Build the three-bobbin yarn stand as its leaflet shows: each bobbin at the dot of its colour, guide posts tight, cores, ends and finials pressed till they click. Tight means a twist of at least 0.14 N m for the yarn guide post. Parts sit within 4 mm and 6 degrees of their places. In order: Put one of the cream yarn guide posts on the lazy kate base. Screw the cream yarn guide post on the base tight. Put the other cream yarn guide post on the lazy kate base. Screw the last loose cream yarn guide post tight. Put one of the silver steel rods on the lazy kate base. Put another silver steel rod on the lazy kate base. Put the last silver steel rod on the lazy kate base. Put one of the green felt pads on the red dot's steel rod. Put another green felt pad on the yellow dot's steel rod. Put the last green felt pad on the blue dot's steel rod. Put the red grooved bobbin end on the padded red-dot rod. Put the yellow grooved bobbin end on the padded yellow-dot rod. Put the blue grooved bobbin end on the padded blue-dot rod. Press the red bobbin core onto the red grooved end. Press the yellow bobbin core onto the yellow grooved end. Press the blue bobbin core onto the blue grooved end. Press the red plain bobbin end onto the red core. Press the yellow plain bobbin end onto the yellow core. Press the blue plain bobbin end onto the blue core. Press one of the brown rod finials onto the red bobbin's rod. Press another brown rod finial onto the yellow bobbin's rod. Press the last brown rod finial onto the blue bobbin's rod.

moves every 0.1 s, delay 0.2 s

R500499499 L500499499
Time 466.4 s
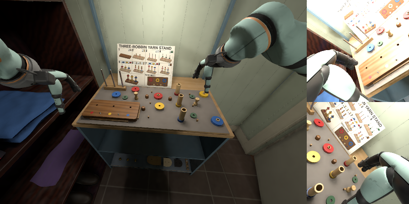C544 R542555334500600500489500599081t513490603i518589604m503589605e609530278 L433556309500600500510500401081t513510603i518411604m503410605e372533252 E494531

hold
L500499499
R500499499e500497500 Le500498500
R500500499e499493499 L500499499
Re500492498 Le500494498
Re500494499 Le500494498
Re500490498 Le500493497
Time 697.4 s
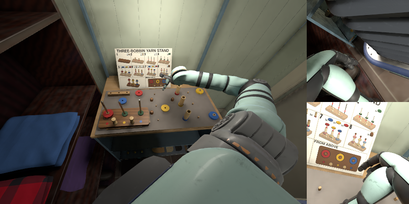C552 R525620384465593512534500594050t512497605i512581605m505536562e596566317 L442744197504596472513472405081t513510603i518411604m503410605e445624170 E464548

R550508512500507499500
R550509511500507499500
R550509510500507500500
R550509507501507500500
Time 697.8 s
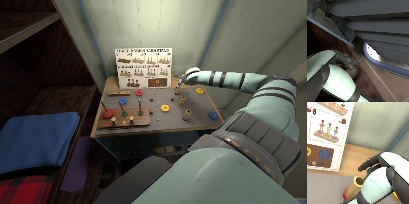C552 R551625390466593516544501590050t512497605i512581605m505536562e602558312 L442744197504596472513472405081t513510603i518411604m503410605e445624171 E464548

R551509505501507499500
R551509503500507499500
R550508503500507499500e504491494
R550509503500507499500e503496495
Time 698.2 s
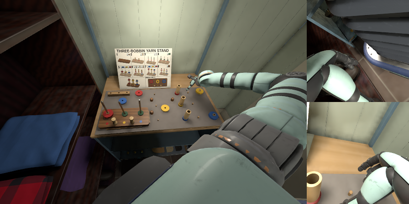C552 R571629392468593519552500585050t512497605i512581605m505536562e605553307 L442744197504596472513472405081t513510603i518411604m503410605e444624171 E464548

R549509503500507499500e503500496
R544508502500506500500e502502497
R538506502500505500500e501504498
R531505501500504499500e501505499
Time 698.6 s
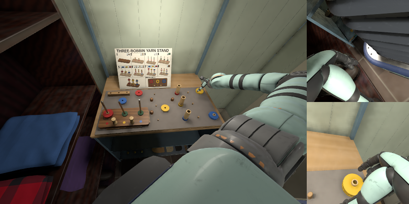C552 R593634393470593522560501580050t512497605i512581605m505536562e606551306 L442744197504596472513472405081t513510603i518411604m503410605e444624170 E464548

R523503501501504499500e500504500
R512501501e500503500
hold
hold
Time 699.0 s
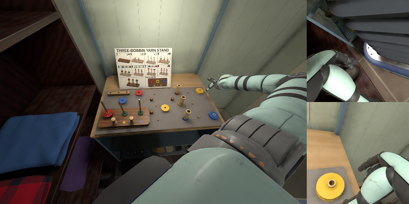C552 R604636394471593524564500577050t512497605i512581605m505536562e606552305 L442743197504596472513472405081t513510603i518411604m503410605e444624170 E464548

hold
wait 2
R498499499
hold
hold
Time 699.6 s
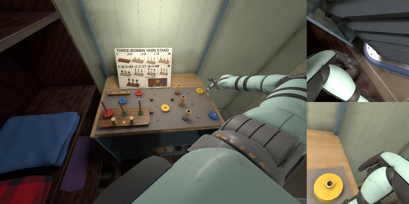C552 R604636394471593524564500577050t512497605i512581605m505536562e606553305 L442743197504596472513472405081t513510603i518411604m503410605e444624170 E464548

hold
R492502505
R485507511
R482512514
R483515513
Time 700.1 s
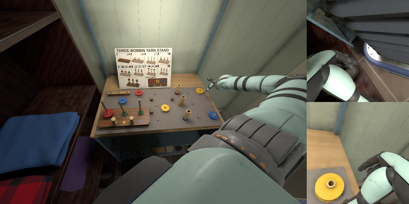C552 R601637396471593524564500576050t512497605i512581605m505536562e605557307 L442743197504596472513472405081t513510603i518411604m503410605e444624170 E464548

R489516508
R495516502
R498513499
R499509500
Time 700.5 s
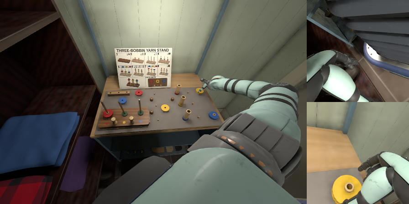C552 R596645400471593524564500577050t512497605i512581605m505536562e603567308 L442743197504596472513472405081t513510603i518411604m503410605e444624170 E464548

R500505499
hold
hold
hold
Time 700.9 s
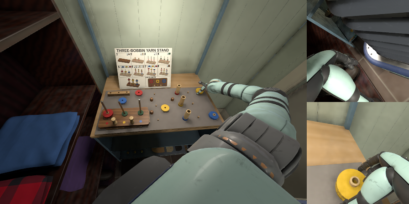C552 R596649400471593524564500577050t512497605i512581605m505536562e602570308 L442743197504596472513472405081t513510603i518411604m503410605e444624170 E464548

hold
hold
R500497500
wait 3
Rt500505500i500494500
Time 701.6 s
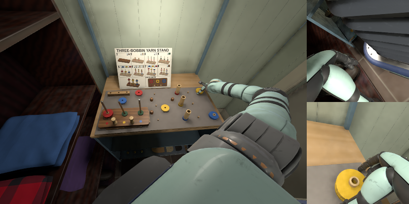C552 R596648400471593524564500577048t512498605i512580605m505536562e602570309 L442743197504596472513472405081t513510603i518411604m503410605e444624170 E464548

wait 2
Rt500504500i500495500
Rt500504500i500494500
Rt500504500
Rt500501500i500499500
Rt501503500i501496500
Rt501507500i501491500m500500498
Rt500511500i501488500m500500497
hold
Rt500512500i501488499m500500497
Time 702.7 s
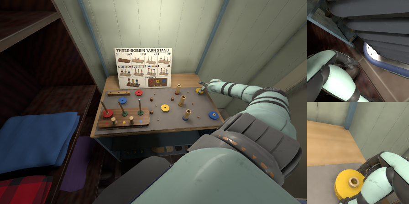C552 R596648400471593524564500577037t513504604i513571605m505536561e602570309 L442743197504596472513472405081t513510603i518411604m503410605e444624170 E464548

Rm500500497
hold
Rt501513500m500500497
R500497499
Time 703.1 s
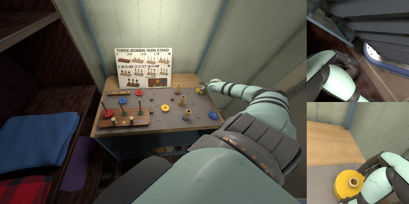C552 R596648400471593524564500577037t512504605i513570605m505537557e602570309 L442743197504596472513472405081t513510603i518411604m503410605e444624170 E464548

R499494499
R496487499m500500498
R491478499500499500500
R480474497500496500500
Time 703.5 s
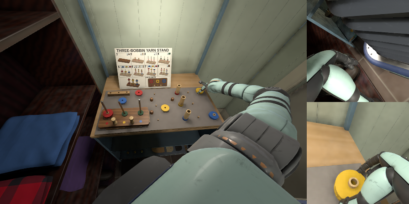C552 R595645400471593524564500577037t512504605i513570605m505537554e602568308 L442743197504596472513472405081t513510603i518411604m503410605e444624170 E464548

R467475495500494500500i500489499m500501499
R458476495499493500500
R454477495499492500500
R453477495500492500500
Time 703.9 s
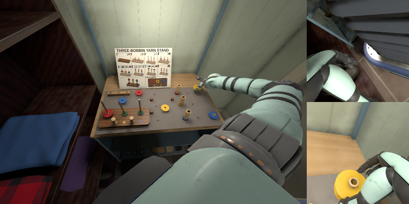C552 R580634399470593521557500582037t512504605i512570605m505537553e604560309 L442743197504596472513472405081t513510603i518411604m503410605e444624170 E464548

R453477494500492500500
R453478492500492501500
R454479489500492501500
R454482486499491500500e495495506
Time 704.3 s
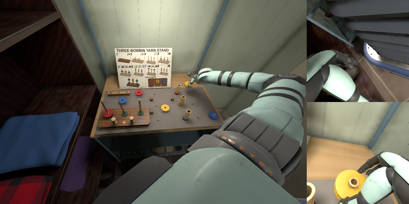C552 R562626396468593518548499588037t512504605i512570605m505538553e603556311 L442743197504596472513472405081t513510603i518411604m503410605e444624170 E464548

R453485484499491500500e494498508
R453487483500492501500
R453488481500492501500
R454487479500492500500
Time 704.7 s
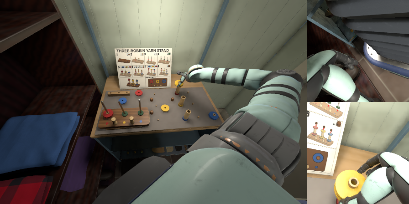C552 R541620389466593514537500593037t513504605i512570605m505538553e600556314 L442743197504596472513472405081t513510603i518411604m503410605e444624170 E464548

R455487478500492500500
R456487477500492501500
R456488475499492501500
R457488475499492500500
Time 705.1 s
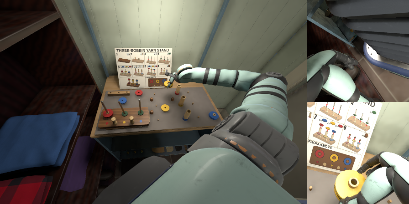C552 R521615380464593510525499597037t513504605i512570605m505538553e596562318 L442743197504596472513472405081t513510603i518411604m503410605e444624170 E464548

R457488474500492500500
R457488474500492500500
R457488473500492500500
R459488472500492501500
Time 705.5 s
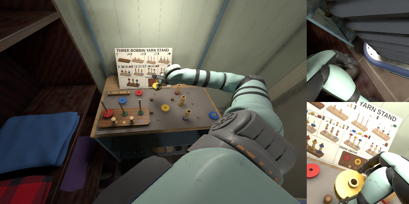C552 R502610369464593505514500599037t513504605i512570605m505538553e587570324 L442743197504596472513472405081t513510603i518411604m503410605e444624170 E464548

R460489470499493501500
R461490469499493500500
R462492468500493500500
R465495470500493500500
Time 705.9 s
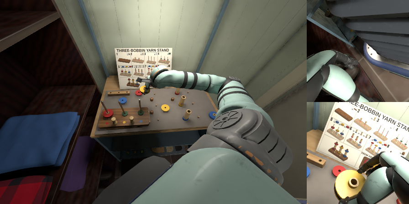C552 R484606356463593501502500600037t513504605i512570605m505538553e573576331 L442743197504596472513472405081t513510603i518411604m503410605e445624170 E464548

R469496473500494501500
R475496477500495501500
R481497482500496500500
R488498488
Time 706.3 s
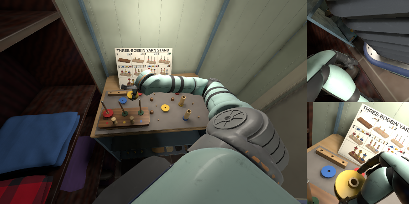C552 R470605344463593498493500600037t513504605i512570605m505538553e560581334 L442743197504596472513472405081t513510603i518411604m503410605e445624170 E464548

R495498494
hold
hold
hold
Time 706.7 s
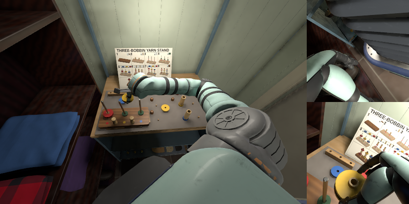C552 R467604341463593497492500600037t513504605i512570605m505538553e555583335 L442743197504596472513472405081t513510603i518411604m503410605e445624170 E464548

hold
hold
R501499500
hold
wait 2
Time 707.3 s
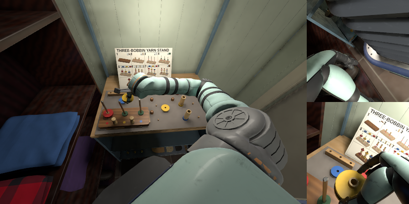C552 R467605341463593497492500600037t513504605i512570605m505538553e556583335 L442743197504596472513472405081t513510603i518411604m503410605e445624170 E464548

R488498497
R477499495
R474500494
R477501495
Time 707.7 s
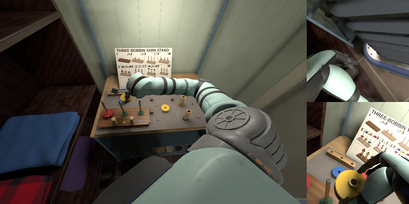C552 R462605340463593497492500600037t513504605i512570605m505538553e550584335 L442743197504596472513472405081t513510603i518411604m503410605e444624170 E464548

R485502496
R493503497
R498503499
R500504500
